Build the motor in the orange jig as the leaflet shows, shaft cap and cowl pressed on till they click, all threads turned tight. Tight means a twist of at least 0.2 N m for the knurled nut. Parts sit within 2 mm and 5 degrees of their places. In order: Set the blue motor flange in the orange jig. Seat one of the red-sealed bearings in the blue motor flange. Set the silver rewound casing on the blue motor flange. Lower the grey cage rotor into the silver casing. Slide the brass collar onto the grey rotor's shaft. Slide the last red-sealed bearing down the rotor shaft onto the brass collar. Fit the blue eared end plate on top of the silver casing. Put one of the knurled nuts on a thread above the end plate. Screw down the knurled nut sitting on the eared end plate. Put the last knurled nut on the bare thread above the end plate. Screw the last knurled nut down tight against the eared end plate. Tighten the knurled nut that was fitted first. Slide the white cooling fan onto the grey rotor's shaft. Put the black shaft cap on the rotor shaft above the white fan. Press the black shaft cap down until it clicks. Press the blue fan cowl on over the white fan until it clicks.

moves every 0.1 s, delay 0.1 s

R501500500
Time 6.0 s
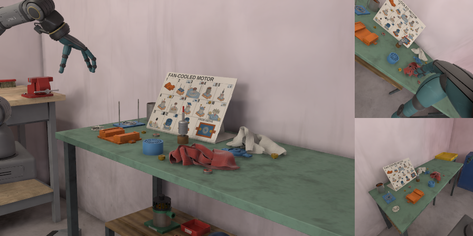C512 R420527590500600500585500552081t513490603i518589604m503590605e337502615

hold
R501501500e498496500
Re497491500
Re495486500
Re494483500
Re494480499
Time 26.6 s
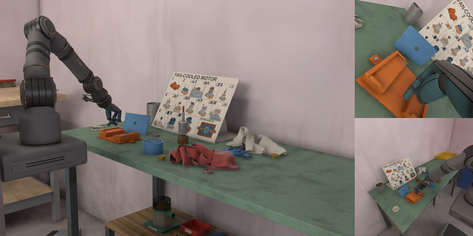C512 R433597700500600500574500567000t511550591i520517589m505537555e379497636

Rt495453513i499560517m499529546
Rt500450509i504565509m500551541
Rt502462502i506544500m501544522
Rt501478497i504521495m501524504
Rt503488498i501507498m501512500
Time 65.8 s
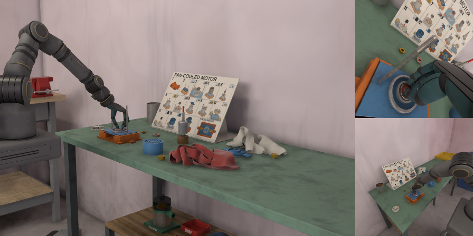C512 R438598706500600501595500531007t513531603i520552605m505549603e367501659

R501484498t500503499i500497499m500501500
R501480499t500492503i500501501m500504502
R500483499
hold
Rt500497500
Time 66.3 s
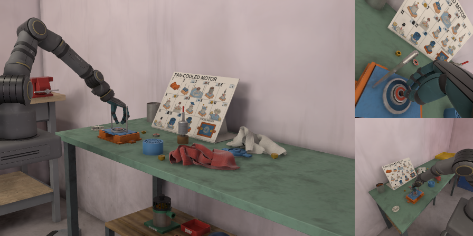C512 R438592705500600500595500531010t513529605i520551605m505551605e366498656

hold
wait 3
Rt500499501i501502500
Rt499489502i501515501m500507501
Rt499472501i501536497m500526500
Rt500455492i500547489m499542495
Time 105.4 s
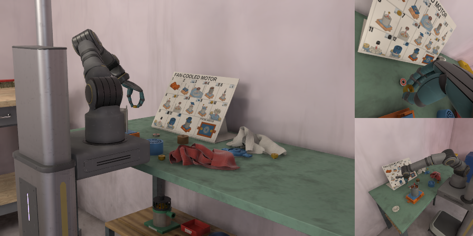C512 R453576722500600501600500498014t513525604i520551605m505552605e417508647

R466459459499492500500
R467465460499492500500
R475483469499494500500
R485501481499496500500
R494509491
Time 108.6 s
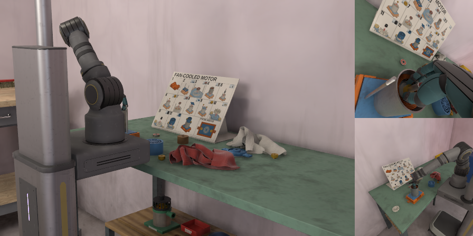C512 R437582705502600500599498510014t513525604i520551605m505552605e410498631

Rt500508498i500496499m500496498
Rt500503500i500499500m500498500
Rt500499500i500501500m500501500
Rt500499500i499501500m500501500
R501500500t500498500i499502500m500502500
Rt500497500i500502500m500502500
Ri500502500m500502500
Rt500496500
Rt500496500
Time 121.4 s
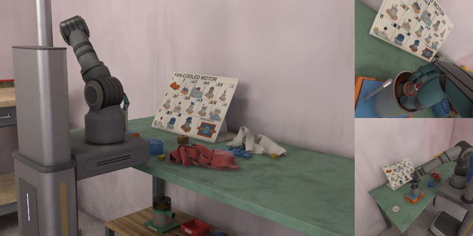C512 R437579705502600502599498511031t513517604i520560606m506561605e411497629

R501476499i500502500
R502474499
R502476499
R502483500
Ri500500499
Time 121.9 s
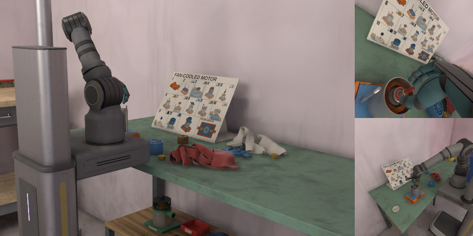C512 R437570705502600502599498511032t513517604i520562606m506562605e413494627

hold
R501499500
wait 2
R503489499t499498500i500502500m500502500
R507479498
R521473494500501501500
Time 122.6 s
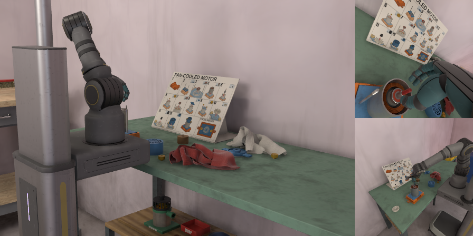C512 R437568705502600502599498511033t513517604i520562605m506562605e414493626

R537476490500503501500t500499500
R552490486500504500500
R559505484499504500500e515493495
R562515483499504500500
R563518482500504500500
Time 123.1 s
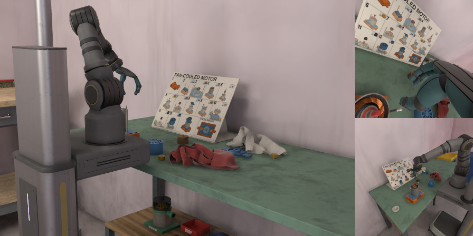C512 R452561701501600501600498507036t513515604i520564605m506564605e421488622

R563519481500504500500
R563519480500504500500
R562520480500504500500
R562520479500504500500
R561519477500504500500
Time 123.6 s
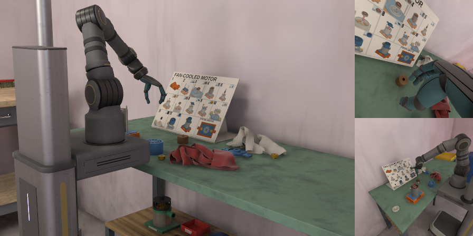C512 R479569693501600501600499501036t513515604i520564605m506564605e427488624

R561519475500505501500
R559519473500505500500
R559520471500504500500
R558520469500504500500
R557520468500504500500
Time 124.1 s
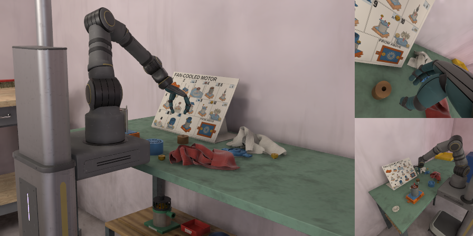C512 R504578682501600500600499495036t513515604i520564605m506564605e433490631

R556519466500504500500
R555519465500504500500
R554519463500504500500
R553520462500504500500
R552520461500504500500
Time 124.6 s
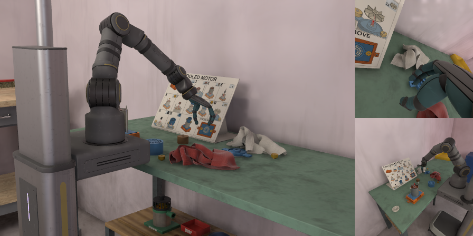C512 R528586668500600500599500489036t513515604i520564605m506564605e446494637

R552519461500504500500
R551518462500505500500
R548518464500504500500
R539515470500503500500
R529511478500502500500
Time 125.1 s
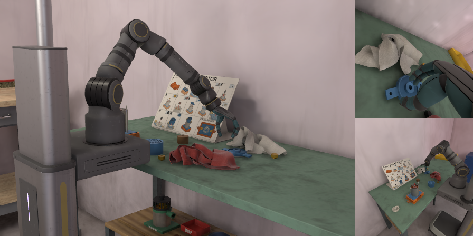C512 R550595652500600500598500482036t513515604i520564605m506564605e464500638

R517506487
R508502494
hold
hold
hold
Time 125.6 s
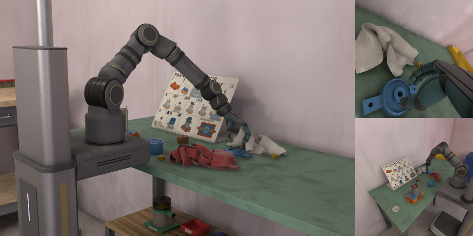C512 R558598646500600500598500481036t513515604i520564605m506564605e471503636

R499507500
R498514500501501500500
R498519500
R499518500
R500516500
R500513500
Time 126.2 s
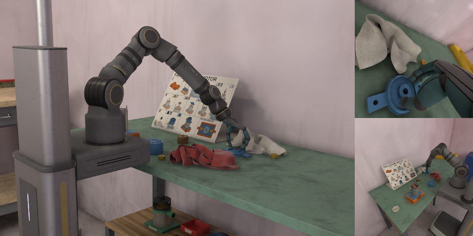C512 R557603646500600500598500480036t513515604i520564605m506564605e472506638

hold
hold
R501501500
hold
hold
hold
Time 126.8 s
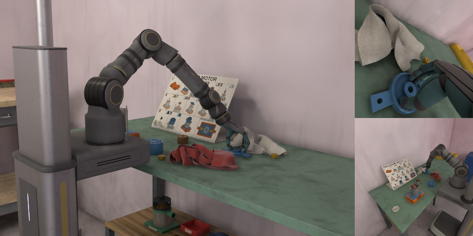C512 R557606646500600500598500480036t513515604i520564605m505563605e473508640

Rt500505500i500496500m500495500
hold
Rt500505500i500496500m500495500
Rt500504500i500496500m500495500
Rt500504500i500496500m500501500
Rt500499500i500496500m500501500
Rt500501500i500501500m500499500
Rt501508498i499498499m500494498
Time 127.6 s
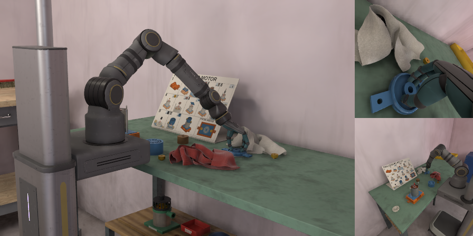C512 R557606646500600500598500480026t513520605i520558605m506559605e473508639

Rt501515496i499494498m500491497
Rt502520494i499491498m499490497
Rt501518495
R500500499
hold
Rt501515495i499494498m500491497
Rt500511497i499496499m501493498
hold
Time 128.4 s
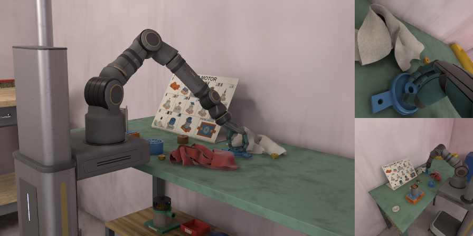C512 R557606646500600500598500480022t513522604i520556605m505558605e473508639

Rt500512497
hold
R500501500
hold
hold
R500490500t501515496i499494499m499492498
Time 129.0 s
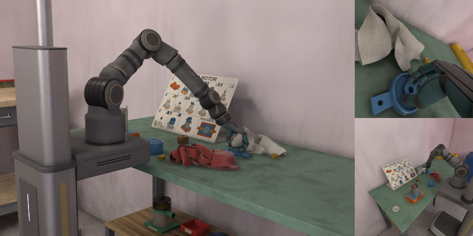C512 R557606646500600500598500480023t513522604i520556605m506558605e473508640

R498477501t501517495m499491497
R491461505t501515496
R480451510t500511497i499496498m500493497
R465454518t500513496i499495498m500492497
R453464523t501515496i499494498m500491497
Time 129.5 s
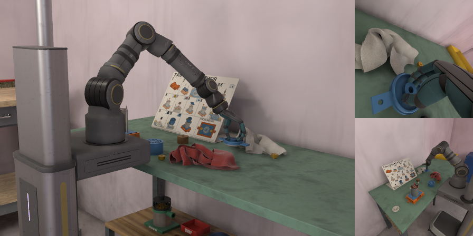C512 R553594648500600501598500480023t513522604i520556605m505558605e467501637

R444474527500500500500t501517495i499493499m500490497
R441479529
R440480529i499493498
R440481529
R439481529
